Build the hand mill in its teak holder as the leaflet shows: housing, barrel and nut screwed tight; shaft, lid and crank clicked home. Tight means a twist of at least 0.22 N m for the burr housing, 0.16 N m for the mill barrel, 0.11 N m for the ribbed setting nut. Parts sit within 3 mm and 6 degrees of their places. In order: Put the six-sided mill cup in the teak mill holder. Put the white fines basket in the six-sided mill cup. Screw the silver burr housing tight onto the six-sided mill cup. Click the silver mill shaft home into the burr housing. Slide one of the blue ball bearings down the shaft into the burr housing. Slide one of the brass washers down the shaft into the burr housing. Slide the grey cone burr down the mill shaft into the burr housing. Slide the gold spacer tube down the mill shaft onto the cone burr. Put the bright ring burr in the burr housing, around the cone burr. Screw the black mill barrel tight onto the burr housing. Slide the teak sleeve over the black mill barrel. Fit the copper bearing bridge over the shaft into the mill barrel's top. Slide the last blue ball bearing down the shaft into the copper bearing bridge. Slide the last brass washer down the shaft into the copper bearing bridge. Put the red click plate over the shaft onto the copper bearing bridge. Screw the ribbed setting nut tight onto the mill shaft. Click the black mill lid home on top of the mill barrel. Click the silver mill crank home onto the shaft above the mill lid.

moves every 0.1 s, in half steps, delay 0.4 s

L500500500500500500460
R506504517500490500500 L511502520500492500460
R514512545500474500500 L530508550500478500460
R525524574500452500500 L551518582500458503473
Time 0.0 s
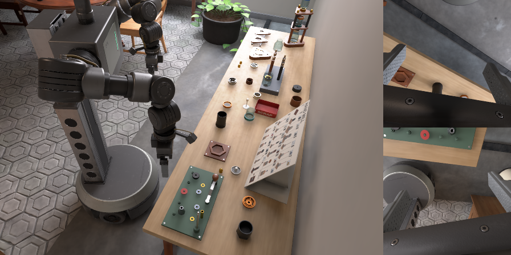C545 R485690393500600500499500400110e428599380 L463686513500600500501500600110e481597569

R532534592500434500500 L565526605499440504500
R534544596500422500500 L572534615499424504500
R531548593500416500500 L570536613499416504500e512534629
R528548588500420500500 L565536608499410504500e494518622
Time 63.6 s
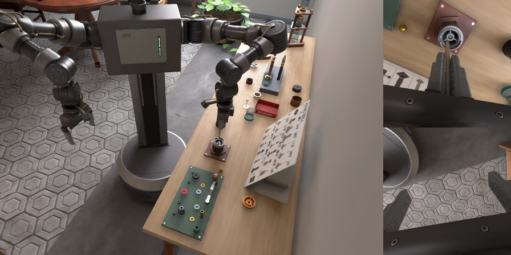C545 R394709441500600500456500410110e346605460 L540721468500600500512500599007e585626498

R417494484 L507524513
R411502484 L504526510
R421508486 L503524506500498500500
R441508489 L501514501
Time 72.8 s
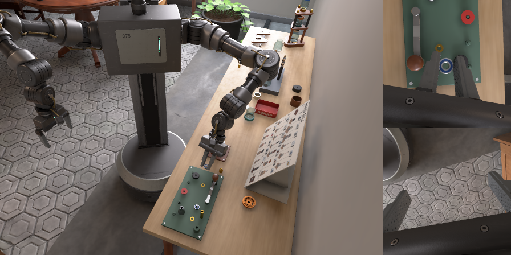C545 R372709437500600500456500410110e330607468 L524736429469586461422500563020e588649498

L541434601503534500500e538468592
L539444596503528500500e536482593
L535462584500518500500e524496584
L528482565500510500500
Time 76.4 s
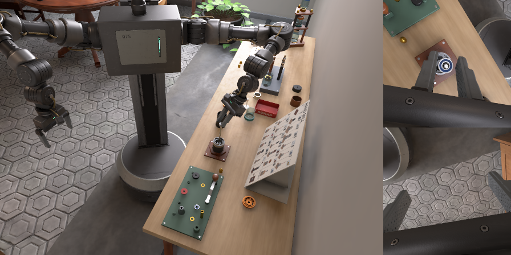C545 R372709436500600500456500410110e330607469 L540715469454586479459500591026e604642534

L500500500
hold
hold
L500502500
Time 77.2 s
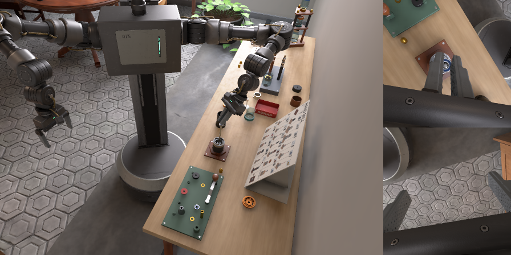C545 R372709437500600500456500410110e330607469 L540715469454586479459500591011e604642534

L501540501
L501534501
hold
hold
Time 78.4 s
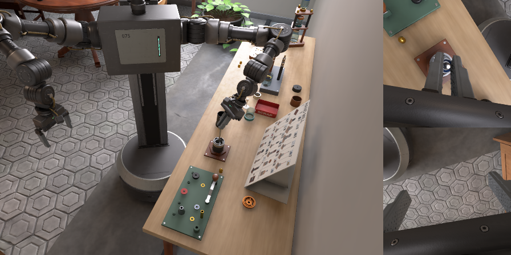C545 R372709437500600500456500410110e330607468 L539724469453586478459501591011e604644533

L500568503497500508500
L501568504499500507500
L504572504501498504500
L504578504
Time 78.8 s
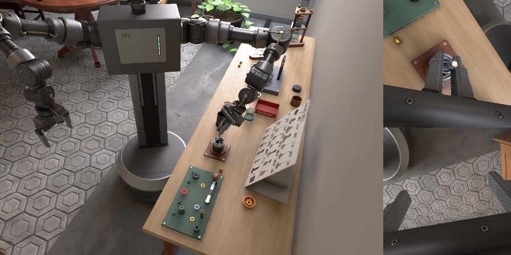C545 R372709437500600500456500410110e330607468 L540732469447581476459501591011e604649535

L506576503
L507574504
L506570506504500496500
L504556507
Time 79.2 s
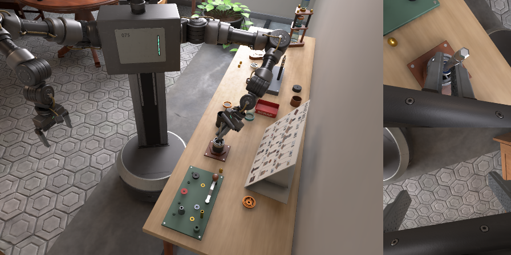C545 R372709437500600500456500410110e330607468 L539741469443577473459501591012e604653534

hold
L506534506
hold
hold
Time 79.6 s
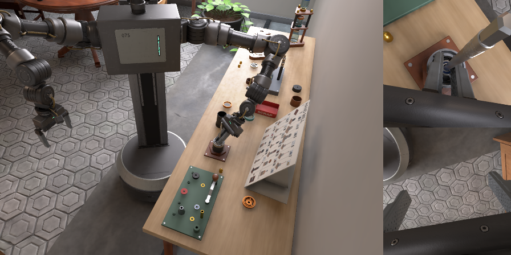C545 R372709437500600500456500410110e330607468 L539747469442577473459501591011e603656532

hold
L506540506
L506544506
hold
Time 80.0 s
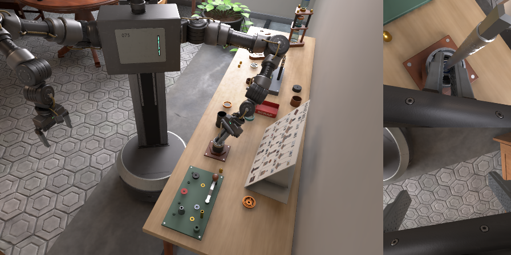C545 R372709437500600500456500410110e330607468 L539747469442577473459501591011e603656532

L504544504
hold
L504544504
hold
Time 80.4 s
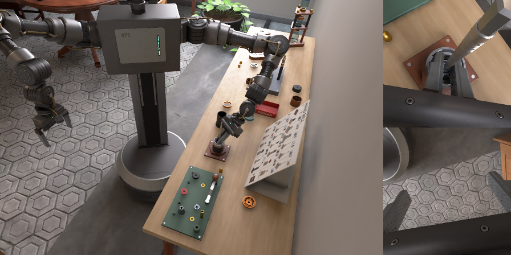C545 R372709437500600499456500410110e330607468 L539747469442577473459502591011e603656532

L504534504
L504516504e497496489
L504496504e500486494
L504474504
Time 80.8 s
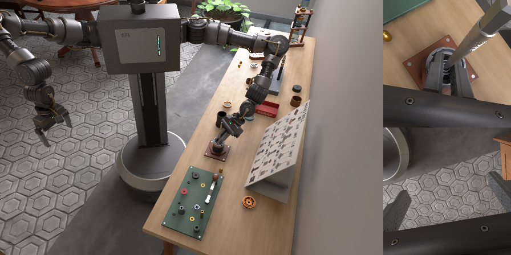C545 R372709437500600499456500410110e330607468 L539748469442577473459501591011e603656532

L503440503
L500404500
L497384500
L499376499
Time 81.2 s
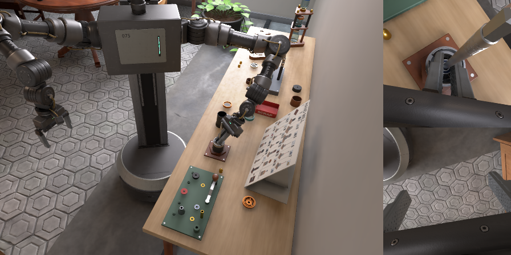C545 R372709436500600500456500410110e330607469 L540746469443579475459500591011e604654532

L499374496500500500512
L499376493500496500500
L486408469501486499500
L471464428503468497500e485472436
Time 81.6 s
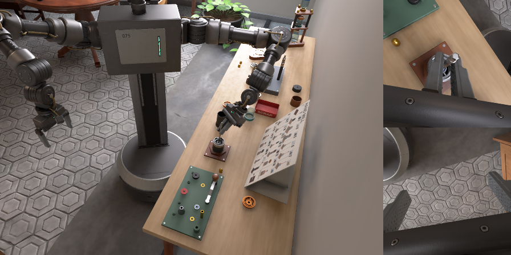C545 R372709437500600500456500410110e330607468 L540725469444579475459500591011e605648539

L458520395504452496500e476482397
L458552384506438494500e465494380
L459566388506430494506e454506371
L464572395506426494500e438510361
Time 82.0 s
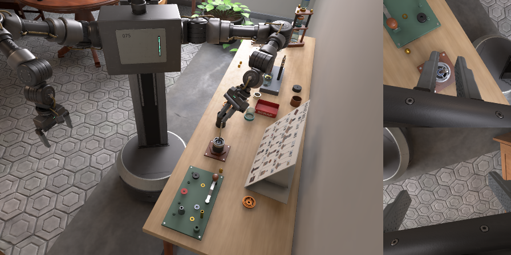C545 R372708437500600500456500410110e330607468 L538707463448580469450500587023e605642537

L464576401506424494500
L465580405507426496500
L465586408507432496500
L469586415506442497500
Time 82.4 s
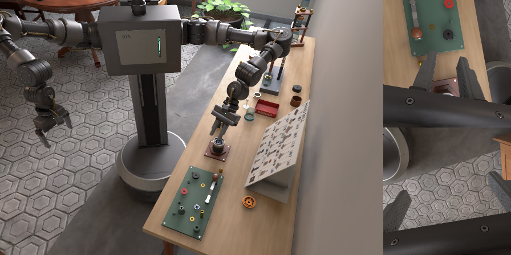C545 R372708437500600500456500410110e330607469 L529720439471584453414499551029e596642512

L473582431504456499500
L479572450501472499500
L486554469500486500500
L494532486
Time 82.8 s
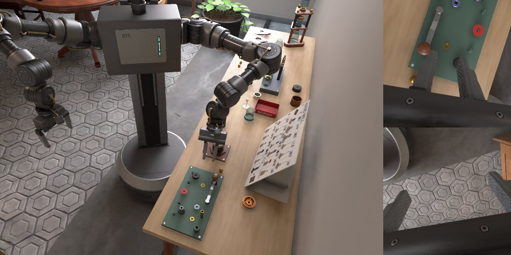C545 R372709436500600500456500410110e330607468 L524734423492586450401500515029e578648487

L500514494
hold
hold
hold
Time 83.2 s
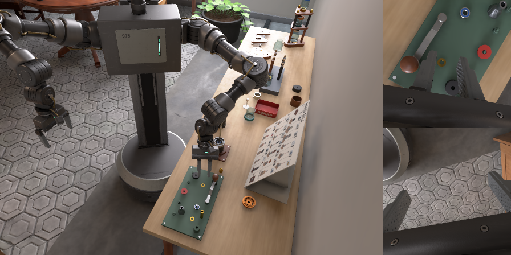C545 R372709436500600500456500410110e330607468 L521745415499587450400499502029e569655479

L501524501501500499494
L501550501
L501572501e484542496
L500572500e486540497
L500560500
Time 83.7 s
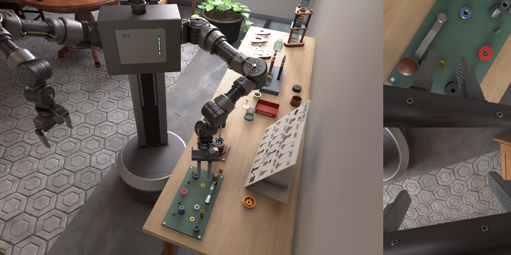C545 R372709437500600500456500410110e330607468 L521746415499587450400500502029e569657479

L501542501
L501522501
hold
hold
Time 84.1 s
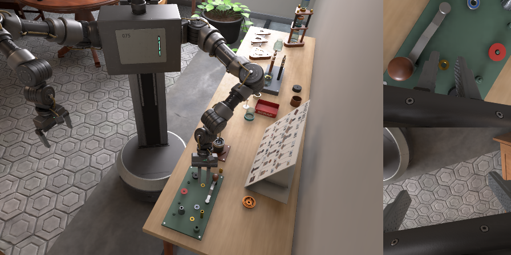C545 R372709436500600500456500410110e330607468 L521759415499587451400500502023e566664478

hold
L499502501500500500490
hold
hold
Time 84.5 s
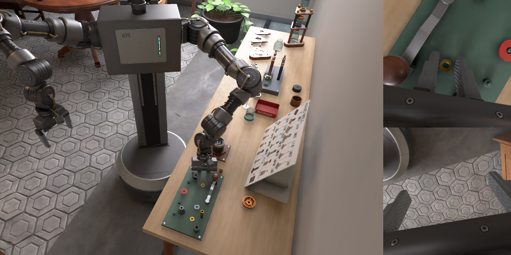C545 R372709437500600500456500410110e330607468 L521763415499587450400500502023e565666479

hold
hold
L500502500500500500497
hold
hold
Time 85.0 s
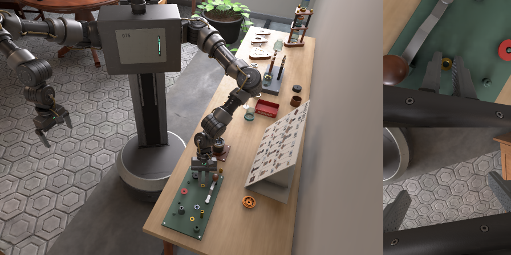C545 R372709437500600500456500410110e330607468 L521763415499587450400500502016e566666479

L501474501500506500500
L501444507500514500500
L506404517500530500500
L510386535500544500500
L518378555500556500500
L522386574500564500500
L529396589500570500500e585426596
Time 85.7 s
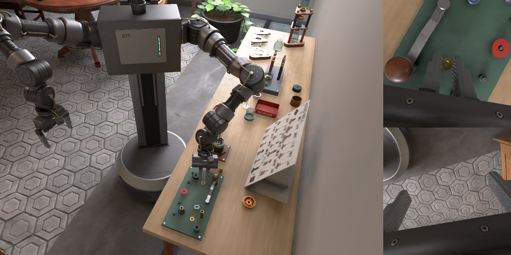C545 R372709436500600500456500410110e330607468 L521754417494587450401500511016e570660481

L534406599501574501500
L539416610503572500500
L542426616503570500500
L545438619501560501500
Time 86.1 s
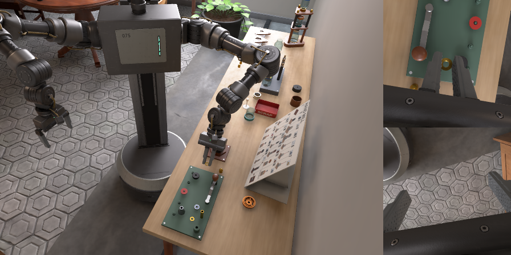C545 R372709437500600500456500410110e330607468 L525731430476587456413501550016e586645496

L545450616501552501500
L541468603501534501500
L534484582501520501500
L521496550
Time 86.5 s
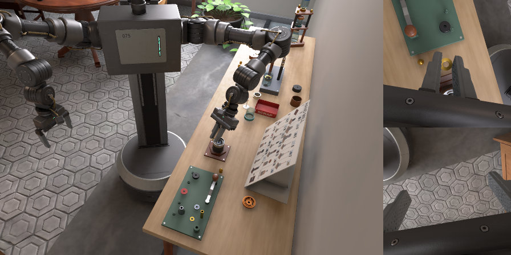C545 R372709437500600500456500410110e330607468 L533716452459587472444501583016e599637518

L510502521501504499500
hold
hold
hold
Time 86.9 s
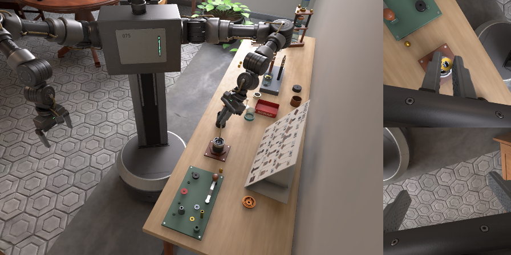C545 R372709437500600500456500410110e330607468 L539712469454586479459500591016e604639534

hold
L501506501
L504510501
L503516500
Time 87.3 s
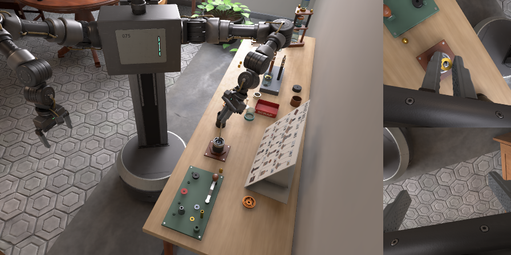C545 R372709436500600500456500410110e330607468 L540712469455587480460500591016e604639534

L501520501e503502500
L499524501e503502497
L500526500e503504497
L500534500e499512493
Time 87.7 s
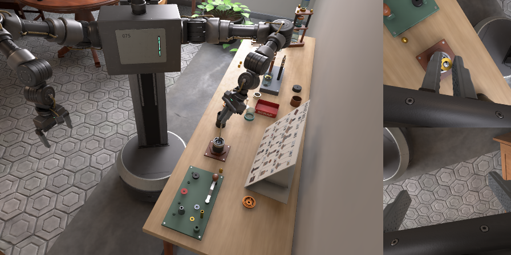C545 R372709436500600500456500410110e330607468 L540714469455587480459500591016e604639534

L500546500e500516492
L500564500e500520486
L500578500e497526480
L500586500e494530475
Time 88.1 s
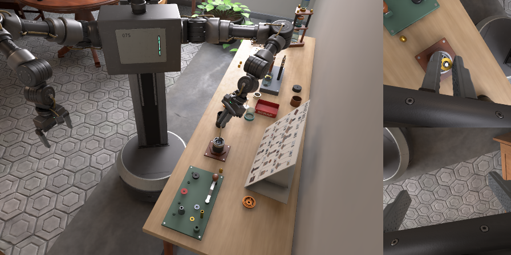C545 R372709437500600500456500410110e330607468 L540719469455587480459500591016e604641533

Re501500499 L501586501e494538480
L500570500e494538486
L500554500
L500528500499498501500
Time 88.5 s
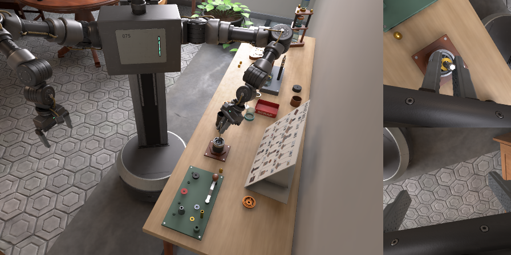C545 R372709437500600500456500410110e330607469 L540734469455587480460500591016e603646529

hold
hold
L500500500
L500500500
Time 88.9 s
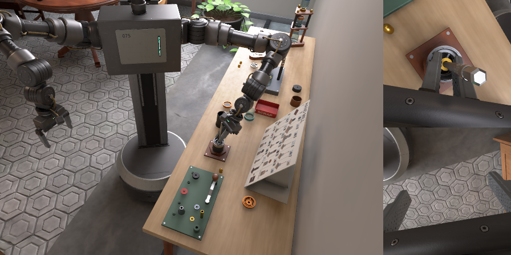C545 R372709437500600500456500410110e330607468 L540745469454587480459500591016e602652527

hold
hold
L499498499
hold
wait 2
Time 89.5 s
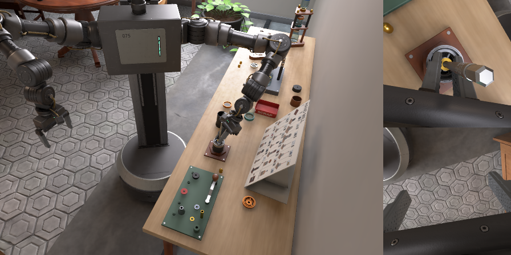C545 R372709437500600500456500410110e330607468 L540745469454586479459500591016e602652527

L500500500500500500504
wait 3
L500480500
L500444500
L500406500
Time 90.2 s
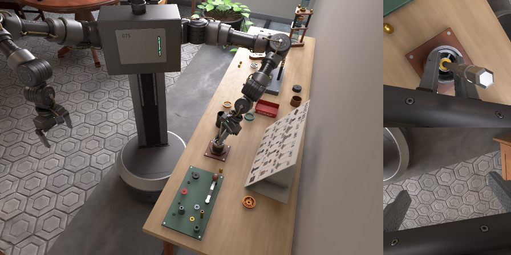C545 R372709437500600500456500410110e330607468 L540745469454587479459500591020e602652527

L499380501
L497366500
L497362497500498500500e504450524
Re499506499 L492370483501492501500e497448503
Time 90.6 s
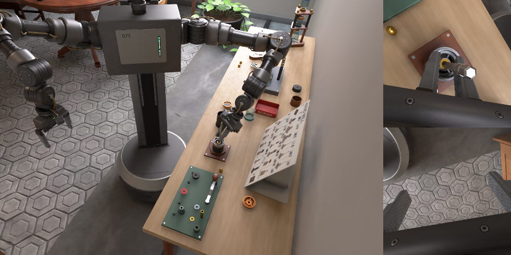C545 R372709436500600500456500410110e330607468 L540736469454586479459500591020e603648530

L477384458503484500500
L461416426501478499500
L445456397500474500500
L440500382500470500507
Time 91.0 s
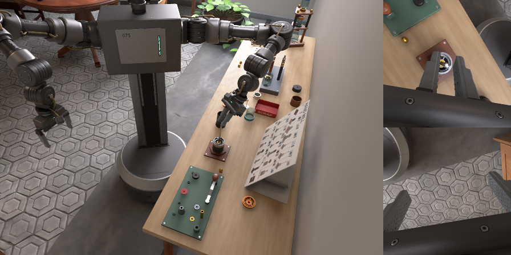C545 R372709437500600500456500410110e330607468 L540709468455586478457501590020e604639535

L438530381500466500500e444492381
L441548384500464500500e435500384
L441560387499462501500
L445566391499462501500
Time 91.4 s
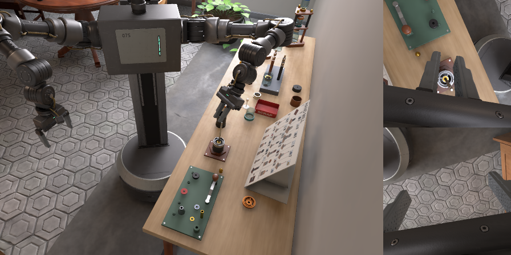C545 R372709437500600500456500410110e329608468 L531699450459587471442500582020e598631518

L445570394497460500500
L449574395499462499500
L448578397499464499500
L449582398499466499500
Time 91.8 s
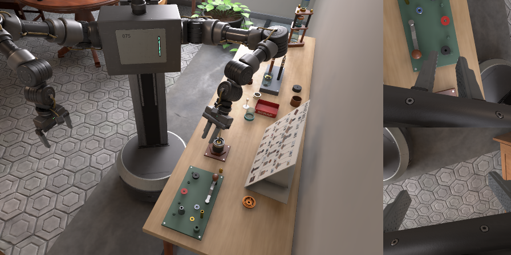C545 R372709437500600500456500410110e329608468 L519709428467587463424499565027e585634496

L449582401499468499500
L452584404497470500500
L454586408497474500500e390560446
L461580421499482499500e393558457
